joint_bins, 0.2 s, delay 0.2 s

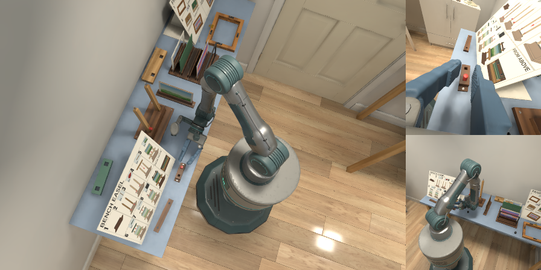R joints 47 43 137 73 65 -1, 377 -57 84, 44 79 -42, 87 -49 0, 26. Torso joints 130. Base. Camera 428 329 1525, -10 -33 -94, -99 5 9

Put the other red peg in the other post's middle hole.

122 138 126 138 127 119 75 128 128 128 128
